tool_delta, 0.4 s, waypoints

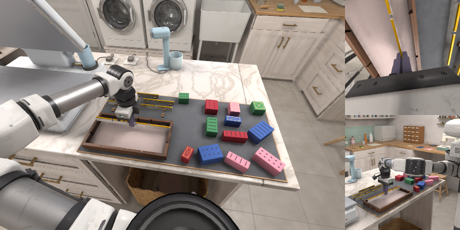R -167 519 415, -2 100 1, 15 0 99, 3. Base. Head 9 49. Camera 1451, 0 75 66, 100 0 0

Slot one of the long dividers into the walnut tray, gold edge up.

R500500520500497500497 B500500500
